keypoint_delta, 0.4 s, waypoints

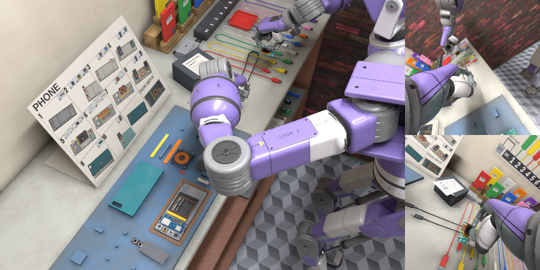R 204 943 1124, -3 100 2, -86 -3 51, 0, tips 18 36 106, 19 55 108, 7 45 63, -10 43 56. L 90 935 868, -1 100 -3, -46 -3 -89, 0, tips 33 -78 94, 29 -109 121, 5 -40 64, -10 -38 59. Base. Camera 1057, 0 78 63, 100 0 0

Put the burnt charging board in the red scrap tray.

R544500639499500500499500500t501506497i500494497m500500500r500500500 L500500500t500499500i500500500m500500500r500500500 B500500500
